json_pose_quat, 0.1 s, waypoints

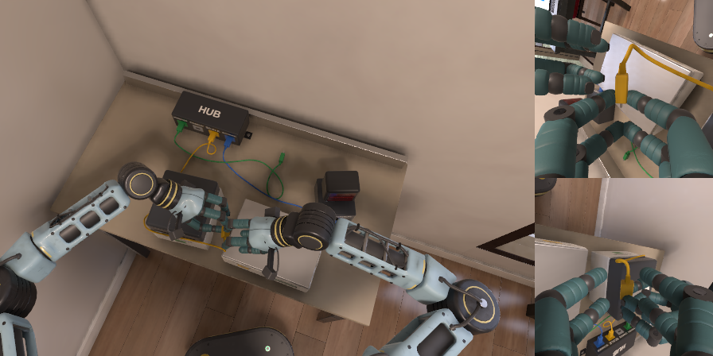R 392 -96 238, 18 68 -72, 17 70 70, 32, tips 19 -24 131, 19 24 131, -19 24 131, -19 -24 131. L 446 -72 212, -31 -67 -67, 0 71 -71, 5, tips 18 8 130, 19 -13 131, -19 -5 128, -19 5 128. Base. Camera 191 -127 1084, 36 -7 -93, -18 -98 0
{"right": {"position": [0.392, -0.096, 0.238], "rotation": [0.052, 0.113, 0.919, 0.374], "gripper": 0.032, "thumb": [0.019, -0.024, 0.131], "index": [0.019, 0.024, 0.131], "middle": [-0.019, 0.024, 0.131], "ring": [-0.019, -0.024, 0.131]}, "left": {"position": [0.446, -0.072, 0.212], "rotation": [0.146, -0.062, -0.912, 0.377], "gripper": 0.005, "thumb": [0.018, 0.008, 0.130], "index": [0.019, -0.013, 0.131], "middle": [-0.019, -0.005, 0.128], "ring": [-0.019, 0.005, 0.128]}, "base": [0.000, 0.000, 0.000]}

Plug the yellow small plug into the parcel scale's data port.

{"right": {"position": [0.393, -0.071, 0.219], "rotation": [0.080, 0.171, 0.910, 0.370], "gripper": 0.031, "thumb": [0.018, -0.024, 0.131]}, "left": {"position": [0.447, -0.072, 0.212], "rotation": [0.146, -0.061, -0.912, 0.377], "gripper": 0.000, "thumb": [0.018, -0.014, 0.118], "index": [0.019, 0.020, 0.110], "middle": [-0.019, 0.018, 0.112], "ring": [-0.019, -0.018, 0.112]}}
